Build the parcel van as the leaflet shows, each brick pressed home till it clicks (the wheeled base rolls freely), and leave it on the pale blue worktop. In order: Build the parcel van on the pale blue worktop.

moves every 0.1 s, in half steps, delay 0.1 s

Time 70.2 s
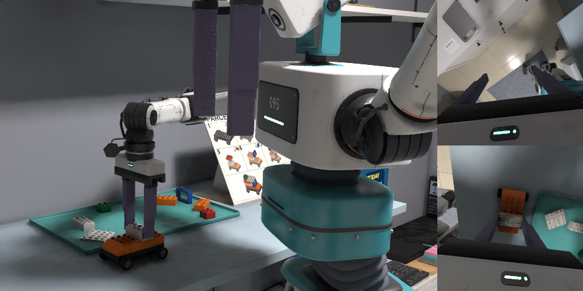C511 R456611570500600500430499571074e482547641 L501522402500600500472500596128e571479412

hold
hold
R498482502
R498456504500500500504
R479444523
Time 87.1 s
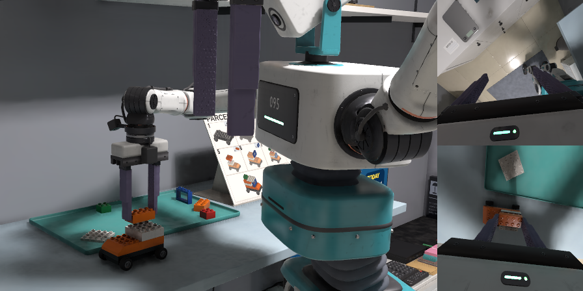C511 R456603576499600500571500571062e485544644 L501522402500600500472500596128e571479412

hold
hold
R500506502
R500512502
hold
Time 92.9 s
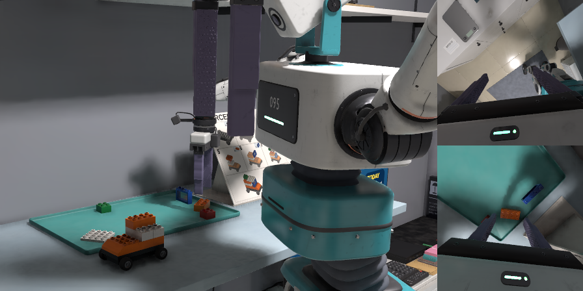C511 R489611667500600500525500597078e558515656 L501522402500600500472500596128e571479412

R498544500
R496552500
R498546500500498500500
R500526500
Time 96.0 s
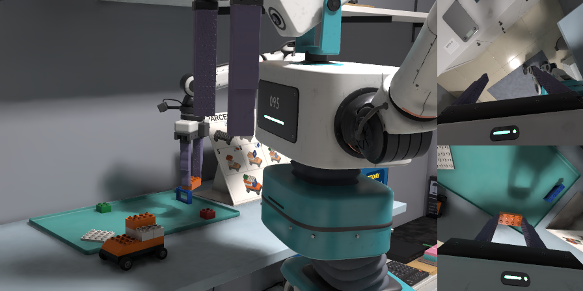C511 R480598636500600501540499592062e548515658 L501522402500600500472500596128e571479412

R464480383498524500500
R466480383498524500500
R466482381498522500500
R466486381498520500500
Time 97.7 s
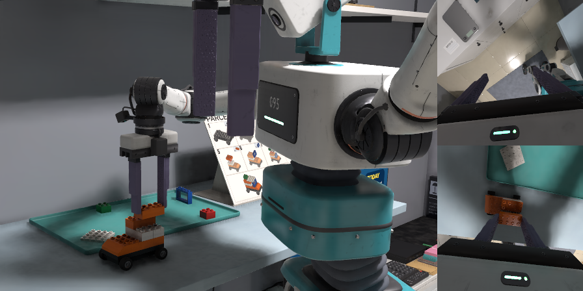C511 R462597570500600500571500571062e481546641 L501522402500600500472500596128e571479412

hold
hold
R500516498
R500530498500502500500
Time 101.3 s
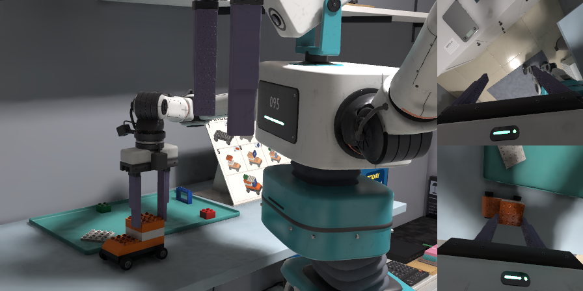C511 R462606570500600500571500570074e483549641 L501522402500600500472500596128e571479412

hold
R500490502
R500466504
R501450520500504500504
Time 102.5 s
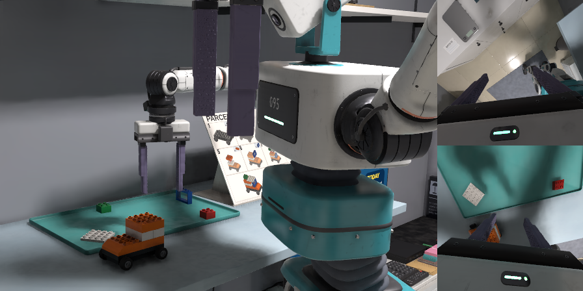C511 R466596610500600500597500525078e524522661 L501522402500600500472500596128e571479412

R514512617502558500500e578458495
R514512617502560500500e566468492
R514512617500560500500e554476492
R514512617500556500500e540482492
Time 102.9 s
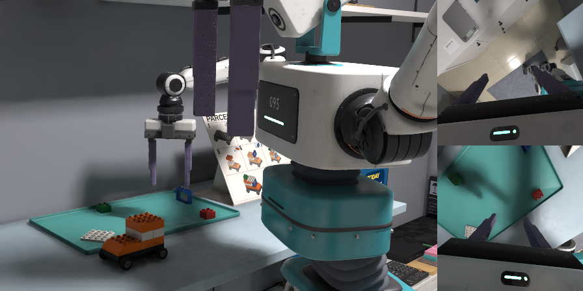C511 R469599635500600500598500481078e539515659 L501522402500600500472500596128e571479412

R516512617502554500500e528488493
R516512617502552500500
R514512617502548500500
R514514615502544500500
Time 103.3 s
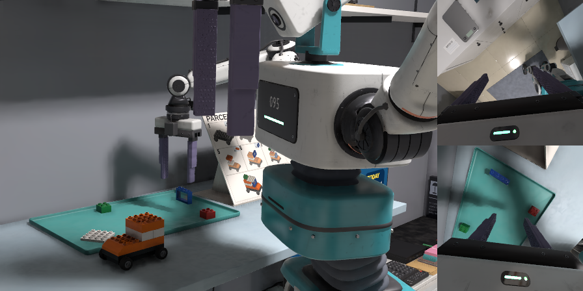C511 R472601661500600499582499443078e544513658 L501522402500600500473500596128e571479412

R512522609502538500500
R511532592502528500500
R508542556502516500500
R503540524
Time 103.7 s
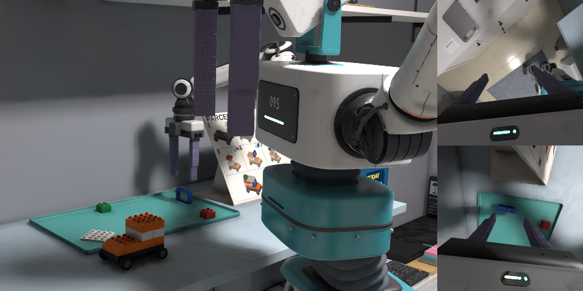C511 R474607683500600499565499424078e541515659 L501522402500600500472500596128e571479412

R500522506
R498506500502500500500
hold
hold
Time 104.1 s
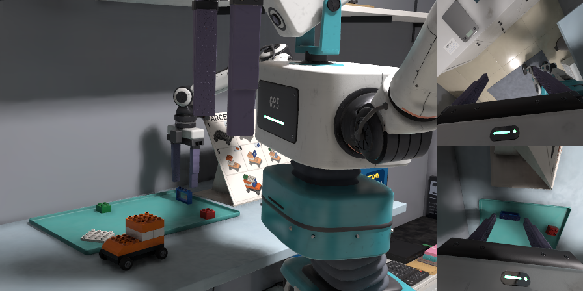C511 R474611684500600500564500423078e540516660 L501522402500600500472500596128e571479412

R500500500
hold
hold
R498518500
R498536500
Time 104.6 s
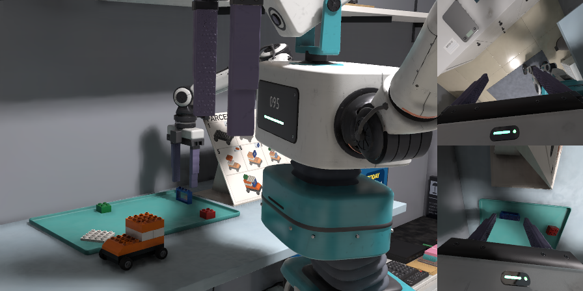C511 R474612684500600500564500423078e539516660 L501522402500600500472500596128e571479412

R498542500
R500536500
R500522500
hold
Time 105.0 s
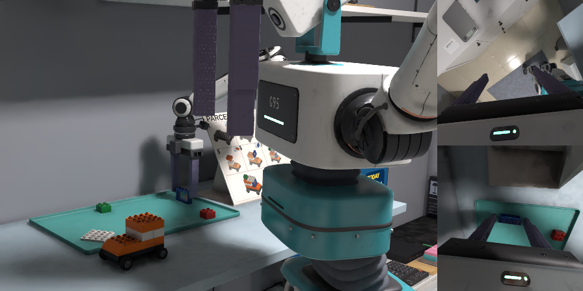C511 R474620684500600500564500423078e536518660 L501522402500600500472500596128e571479412

hold
R500500500500502500460
R500500500500502500460
R500500500500500500460
R500500500500500500460
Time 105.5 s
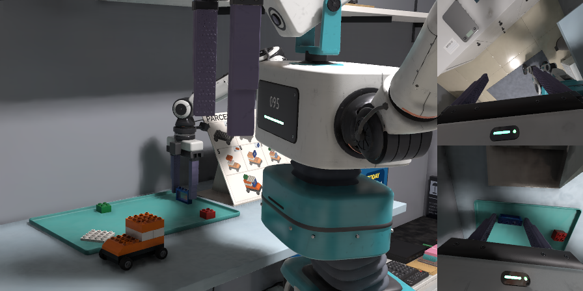C511 R474620684500600500563500423063e536518660 L501522402500600500472500596128e571479412

R500500500500500500490
R500500500500500500490
R500500500500500500490
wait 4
R500470500e514498499
R500440496500496500500
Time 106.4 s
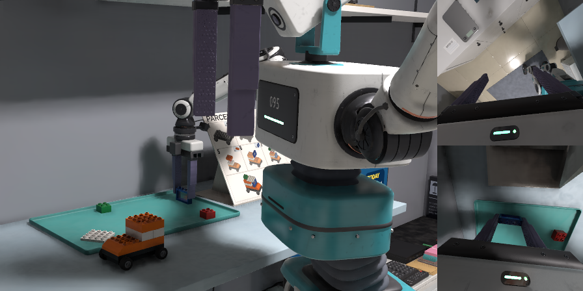C511 R474620684500600500563500423063e537518660 L501522402500600500472500596128e571479412

R497416478500484500500
R490412454500468500500
R483436419500448498500
R476466391500432498500
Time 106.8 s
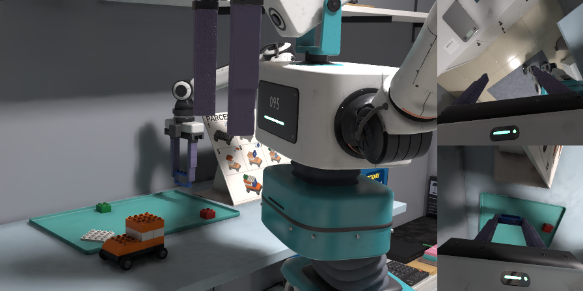C511 R473602677499600501576501435063e543513659 L501522402500600500472500596128e571479412

R474482385498422498500
R476486389498418500500e486514505
R478488395498418500500e478520507
R478488401498418500500
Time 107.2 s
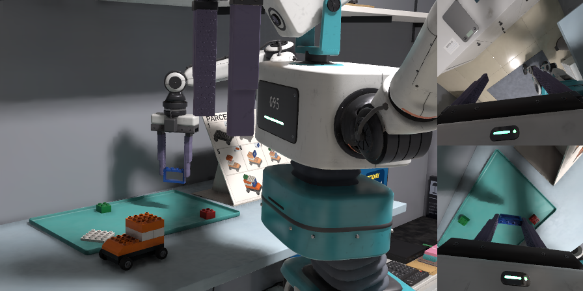C511 R468597653500600501599500489063e540515659 L501522402500600500473500596128e571479412

R478488405498418498500
R479488409498418498500
R479490411498420500500
R479490411498420500500
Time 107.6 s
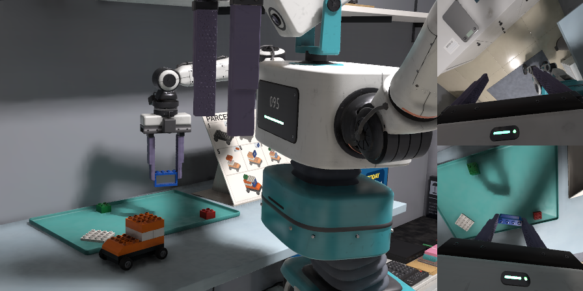C511 R463595632500600501587499549063e531519661 L501522402500600500472500596128e571479412

R479488411498418500500
R481488411500418500500
R481488409500418500500
R479488407500418500500
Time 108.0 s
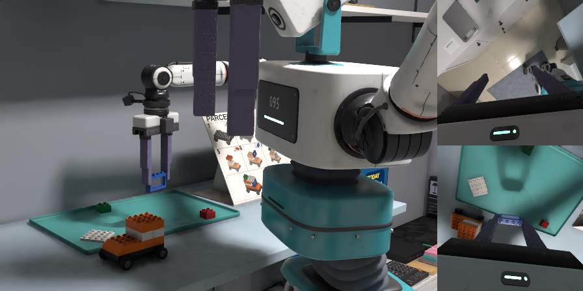C511 R459592613500600501542499591063e515527660 L501522402500600500472500596128e571479412

R478490405498420498500
R476492401498420498500
R474494393500418500500e392546446
R474498387500420502500e393540430
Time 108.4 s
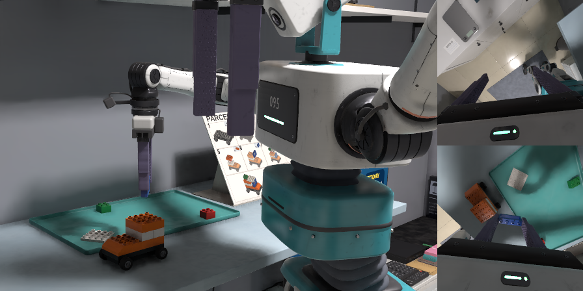C511 R455590591501600500481500598063e492539650 L501522402500600500472500596128e571479412

R474500383500426502500e395538414
R476506385498436500500e411520417
R483522417498458500500e444510440
R490534456498480502500e477508471
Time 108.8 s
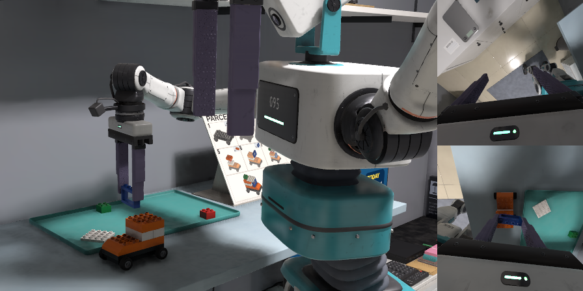C511 R449591567501600501434500575063e474544633 L501522402500600500472500596128e571479412

R497528484498492502500e496508494
hold
hold
hold
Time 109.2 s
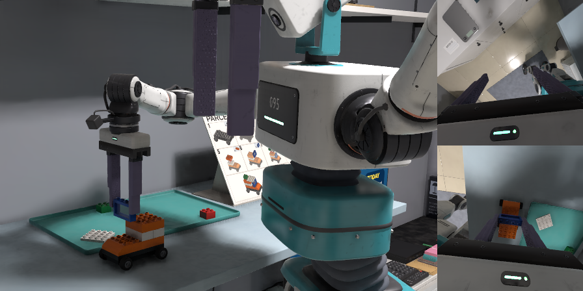C511 R449595563500600500430500571063e473545632 L501522402500600500472500596128e571479412

hold
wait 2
R500516500
R500532500500502498500
R500542500
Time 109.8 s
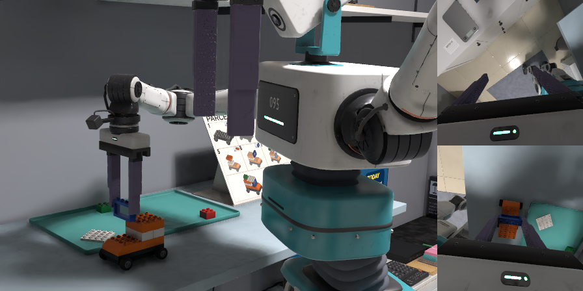C511 R449598563500600500430500572063e474547633 L501522402500600500472500596128e571479412

R502542500
R500536500500500502500
R500526500
R500514500
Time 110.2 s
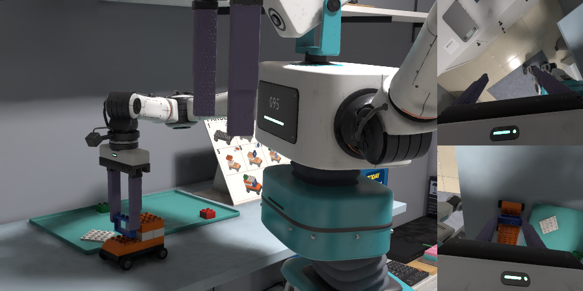C511 R449606563500600500431500572063e475549633 L501522402500600500472500596128e571479412

hold
hold
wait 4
R500502500
R500506500
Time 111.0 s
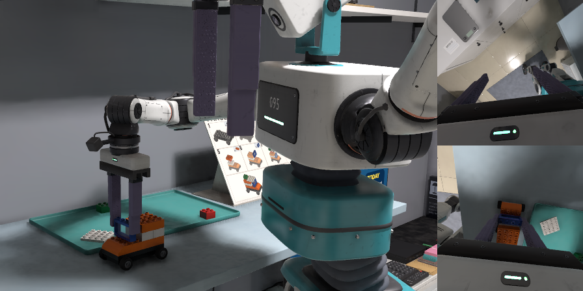C511 R449607564500600500431500572063e475549633 L501522402500600500472500596128e571479412

R502510500
R504512500
R506516502
R506520502
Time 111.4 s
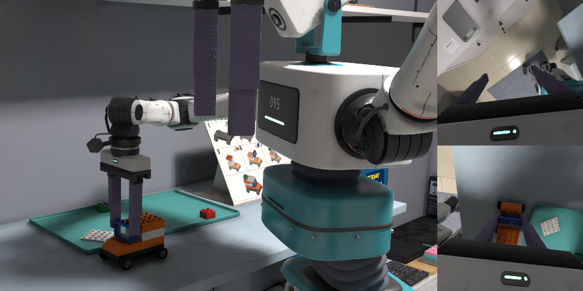C511 R449608564499600500431499572063e475550634 L501522402500600500472500596128e571479412

R506520500
R508524500
R498502500500500500500
R498502500500500498500
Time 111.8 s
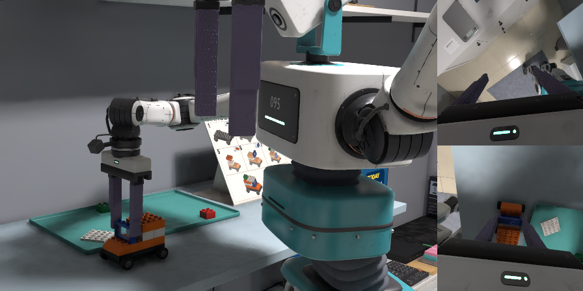C511 R449608564499600500431500572063e476550634 L501522402500600500472500596128e571479412

hold
hold
hold
hold
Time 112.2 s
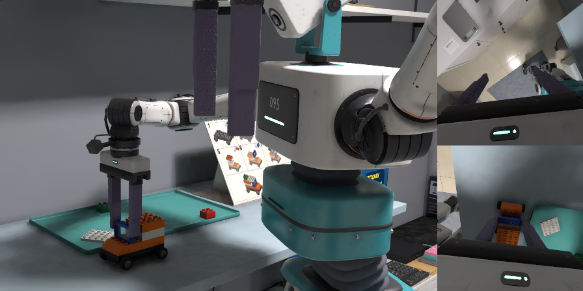C511 R449608564500600500431500572063e475550633 L501522402500600500472500596128e571479412

R502502498500500500512
hold
hold
hold
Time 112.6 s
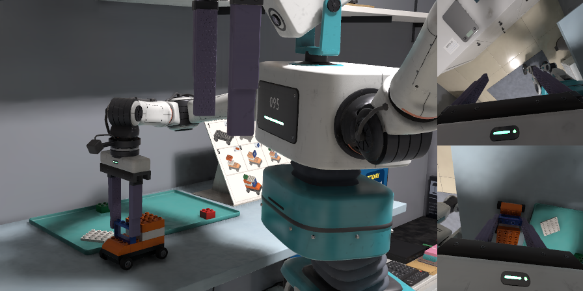C511 R449608564500600500431499572063e475550633 L501522402500600500472500596128e571479412

hold
hold
hold
hold
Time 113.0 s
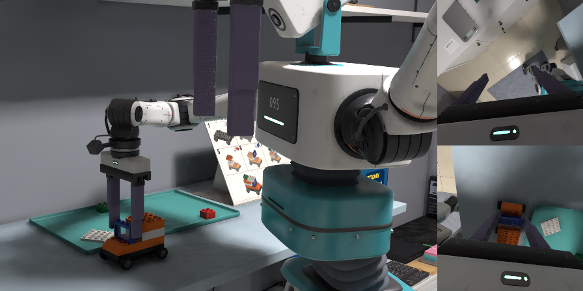C511 R449609564500600500431500572075e475550633 L501522402500600500472500596128e571479412

hold
R500484500
R500458500500500498503
R487446518500510500500
R470448545500526500500
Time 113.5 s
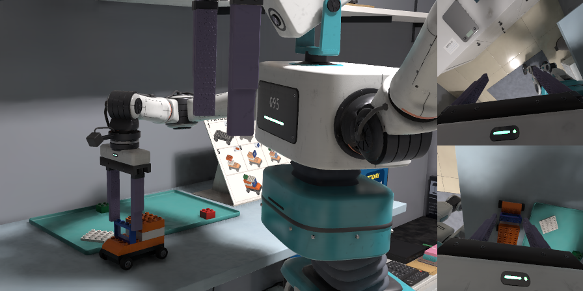C511 R448601565500600500433500574078e475548634 L501522402500600500472500596128e571479412

R457470568500546500500
R451498580500564500500
R449516582500574500500
R449522580500576500500
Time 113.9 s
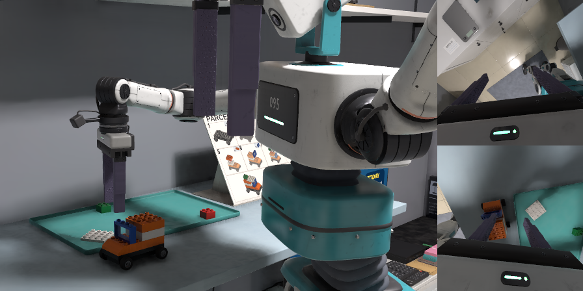C511 R438599581500600500471500596078e481545641 L501522402500600500472500596128e571479412

R449526580502572500500
R449534580502568500500
R460542565500550502500
R477548535500526502500
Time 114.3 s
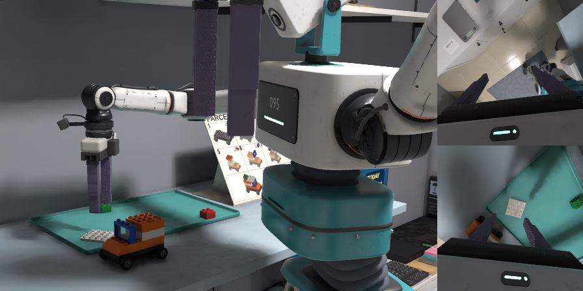C511 R427606597501600499519500598078e485545644 L501522402500600500472500596128e571479412

R491538514
hold
hold
hold
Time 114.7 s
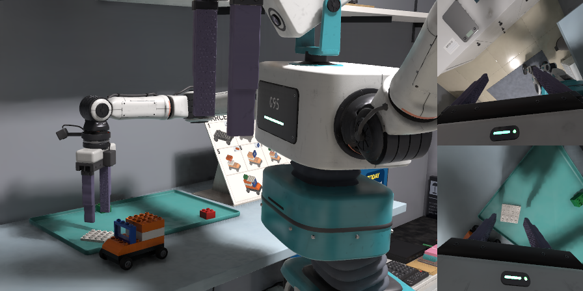C511 R426611599500600500523500597078e486546644 L501522402500600500472500596128e571479412

hold
R498516500
R498534500
R500546500e498502498
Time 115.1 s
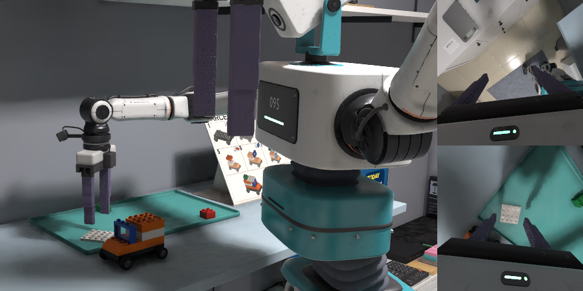C511 R426615599500600500523500597078e486547644 L501522402500600500472500596128e571479412

R500548500e500506498
R500542500
R502536500
R500520500
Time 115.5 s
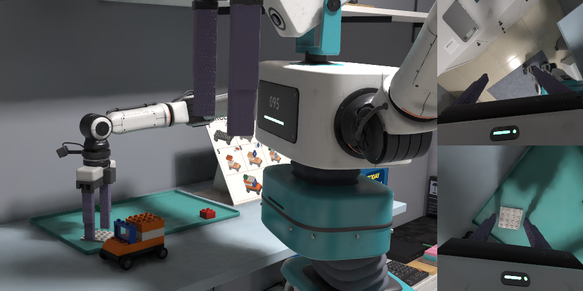C511 R426624599500600500523500597078e486549644 L501522402500600500472500596128e571479412

hold
hold
R500498500500502500460
R500500500500502500460
R500500500500500500460
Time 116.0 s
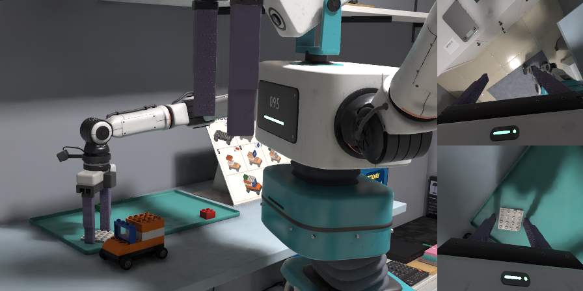C511 R426625599500600500523500597078e486549644 L501522402500600500472500596128e571479412

hold
R500500500500500500460
R500500500500500500490
R500500500500500500490
R500500500500500500490
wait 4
R500476500
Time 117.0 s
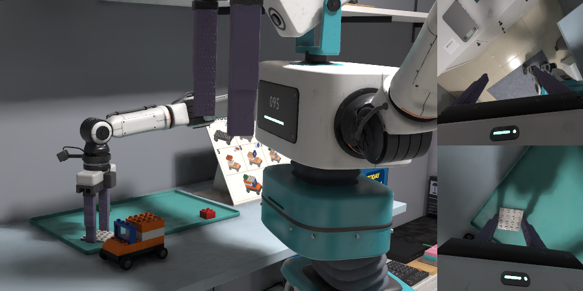C511 R426625599500600500523500597063e486549644 L501522402500600500472500596128e571479412

R500448500500498500500
R500420500500492500500
R502402498500484500500
R508396492500466500500
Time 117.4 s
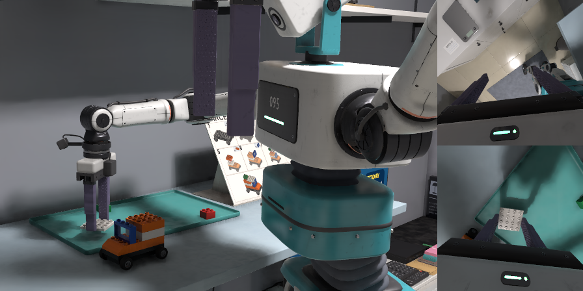C511 R426612599500600500519500598063e486545645 L501522402500600500472500596128e571479412

R519402479500450498500
R540438451502440498500
R561476426502434498500
R571494415500432500500e486498489
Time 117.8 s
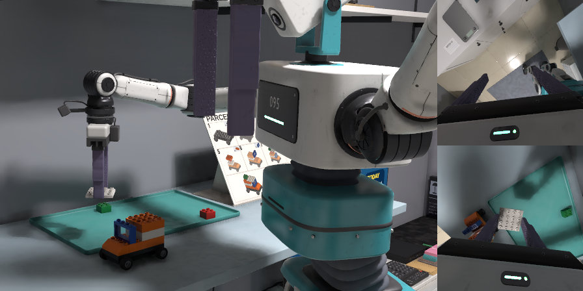C511 R432595591500600500480499598063e484543643 L501522402500600500472500596128e571479412

R573498413498434498500
R571504415498440498500
R567510422500452498500
R546524448500470498500
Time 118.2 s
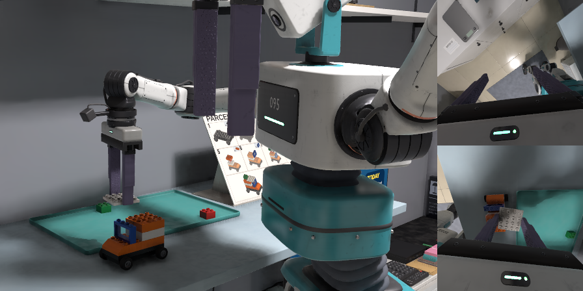C511 R448595573499600500438499578063e479544639 L501522402500600500472500596128e571479412

R523534473498486498500
R506526490
hold
hold
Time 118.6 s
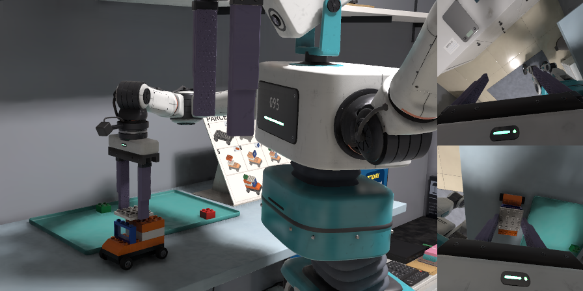C511 R453600568500600500430500571063e478546637 L501522402500600500472500596128e571479412

R500500500
hold
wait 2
R502508500
R502514502
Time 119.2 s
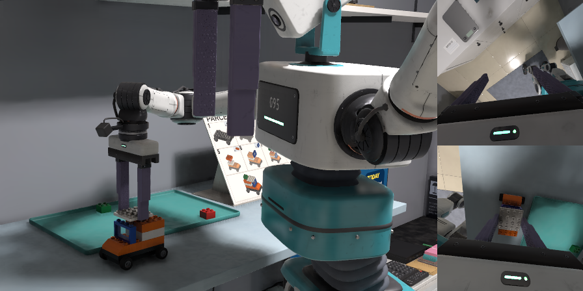C511 R453601568500600500430500572063e478547637 L501522402500600500472500596128e571479412

R502512502
hold
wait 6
R498500500
R498502500
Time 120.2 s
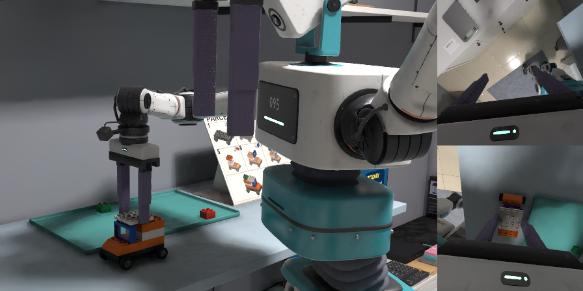C511 R453602568500600500430500572063e478547638 L501522402500600500472500596128e571479412

R500506500
R502510500
R502512500
R504516500
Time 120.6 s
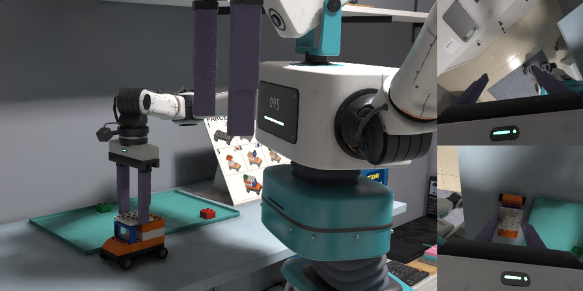C511 R453603568500600500430500572063e479547638 L501522402500600500472500596128e571479412

R506520500
R508526500
R508530500
R510532500
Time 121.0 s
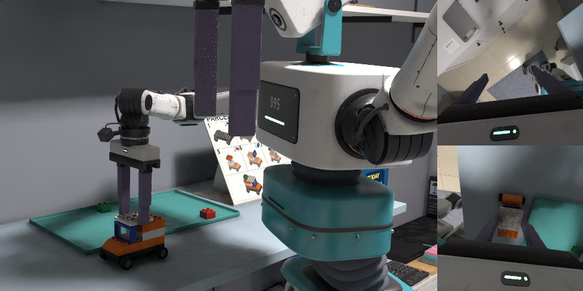C511 R453603568499600500430499572063e479547638 L501522402500600500472500596128e571479412

R510534500
R510538500
R512542500
R498502500500500500500
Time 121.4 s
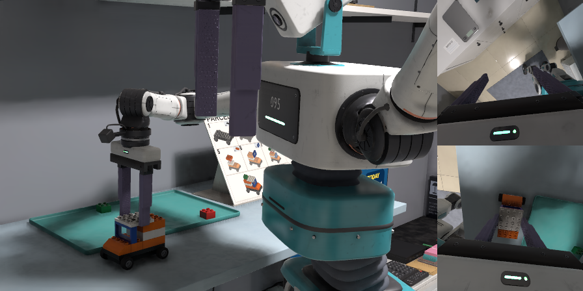C511 R453604568499600500430499572063e479548639 L501522402500600500472500596128e571479412

R498502498500500498500
R496502498
hold
hold
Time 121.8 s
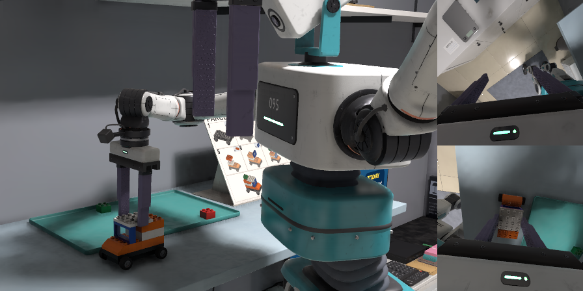C511 R453604568498600500430499572063e479548638 L501522402500600500472500596128e571479412

hold
R502502498500500496512
hold
R502502498
